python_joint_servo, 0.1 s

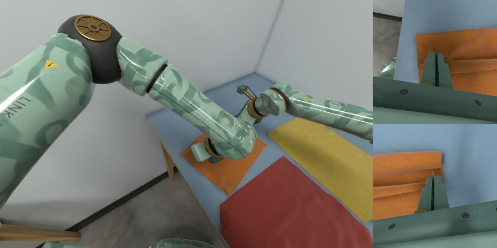R joints 90 44 -91 100 -127 63 -17, 592 -151 862, 39 32 -86, 83 -53 18, 2. L joints 117 -9 -119 101 118 -99 -7, 425 -6 865, 32 35 -88, 59 -80 -10, 2. Torso joints 256. Base. Head 6 49. Camera 179 7 1288, 66 7 -75, 10 -100 0
right.servo_j([1.569, 0.773, -1.596, 1.742, -2.216, 1.091, -0.294])
right.gripper.move(0.002)
left.servo_j([2.034, -0.161, -2.074, 1.767, 2.056, -1.729, -0.116])
left.gripper.move(0.002)
torso.move(0.256)
base.move(0.000, 0.000, 0.000)
head.move(0.099, 0.850)

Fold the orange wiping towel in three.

right.servo_j([1.611, 0.717, -1.592, 1.693, -2.189, 1.148, -0.310])
right.gripper.move(0.001)
left.servo_j([2.068, -0.106, -2.056, 1.788, 2.085, -1.728, -0.129])
left.gripper.move(0.001)
head.move(0.099, 0.849)
